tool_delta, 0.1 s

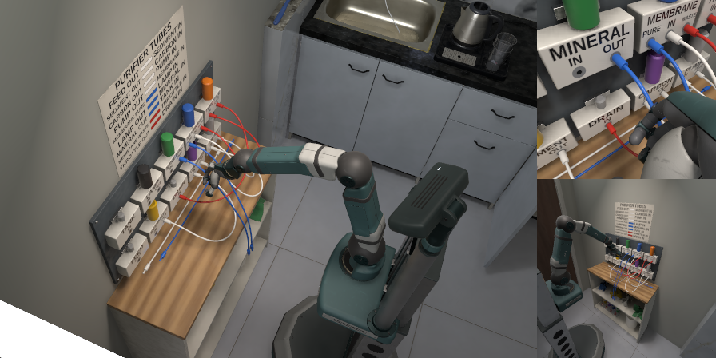R -126 1438 1012, -47 79 -39, -20 33 92, 25, tips 16 20 106, 16 75 108, 6 44 75. Base. Camera 2517, 5 80 60, 100 -6 0

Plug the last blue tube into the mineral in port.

R491478543499491469501t500500500i500500500m500499499 B500500500
